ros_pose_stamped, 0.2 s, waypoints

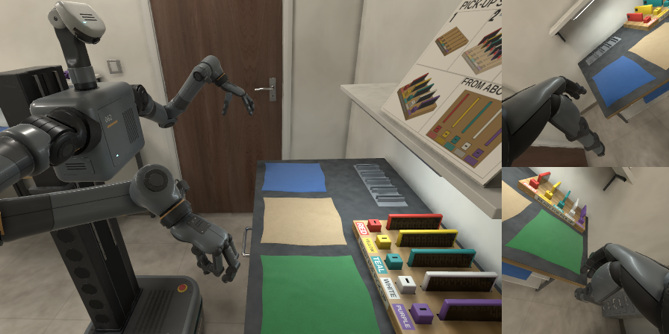R 467 -395 930, 4 -10 -99, 95 -30 7, 31, tips 17 23 124, 26 70 125, 6 71 125, -13 40 66. L 450 379 1050, 0 0 -100, -100 0 0, 96, tips 17 13 122, 29 -106 123, 6 -107 125, -18 -107 121. Base. Camera 577 -812 1379, -6 89 -45, 100 4 -5
right_pose: {position: {x: 0.4665, y: -0.3952, z: 0.9297}, orientation: {x: 0.806, y: 0.590, z: -0.013, w: 0.055}}
right_gripper: {position: 0.0313}
right_thumb: {thumb_x: 0.0166, thumb_y: 0.0227, thumb_z: 0.1238}
right_index: {index_x: 0.0256, index_y: 0.0702, index_z: 0.1247}
right_middle: {middle_x: 0.0056, middle_y: 0.0708, middle_z: 0.1247}
right_ring: {ring_x: -0.0131, ring_y: 0.0401, ring_z: 0.0663}
left_pose: {position: {x: 0.4503, y: 0.3788, z: 1.0501}, orientation: {x: 0.707, y: -0.707, z: 0.000, w: 0.000}}
left_gripper: {position: 0.0960}
left_thumb: {thumb_x: 0.0169, thumb_y: 0.0126, thumb_z: 0.1220}
left_index: {index_x: 0.0291, index_y: -0.1060, index_z: 0.1235}
left_middle: {middle_x: 0.0056, middle_y: -0.1069, middle_z: 0.1246}
left_ring: {ring_x: -0.0180, ring_y: -0.1070, ring_z: 0.1210}
base: {forward: 0.0000, left: 0.0000, turn_left: 0.000}

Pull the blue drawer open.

right_pose: {position: {x: 0.4585, y: -0.3723, z: 0.8954}, orientation: {x: 0.799, y: 0.599, z: -0.009, w: 0.057}}
right_gripper: {position: 0.0312}
right_thumb: {thumb_x: 0.0166, thumb_y: 0.0229, thumb_z: 0.1238}
right_index: {index_x: 0.0258, index_y: 0.0706, index_z: 0.1252}
right_middle: {middle_x: 0.0056, middle_y: 0.0711, middle_z: 0.1248}
right_ring: {ring_x: -0.0133, ring_y: 0.0403, ring_z: 0.0657}
left_pose: {position: {x: 0.4511, y: 0.3794, z: 1.0507}, orientation: {x: 0.707, y: -0.707, z: 0.000, w: 0.000}}
